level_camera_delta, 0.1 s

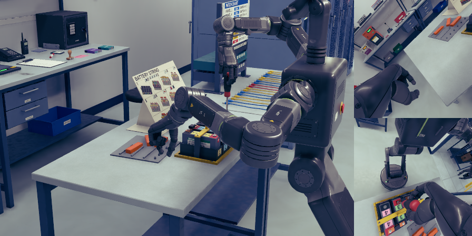R 217 485 1990, -7 95 30, 22 31 -93, 26, tips 15 27 124, 24 68 125, 6 70 124, -10 40 62, -21 39 56. L -36 591 1451, 0 100 0, 81 0 -58, 6, tips 16 -32 124, 16 -62 126, 6 -43 74, -10 -40 66, -22 -39 59. Base. Camera 792, 0 31 95, 100 0 0

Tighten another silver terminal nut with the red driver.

R499499499500557501485t502511497i499492498m500492498r500500497l500501498 L500500500500500500501t500500500i500500500m500500500r500500500l500500499 B500500500
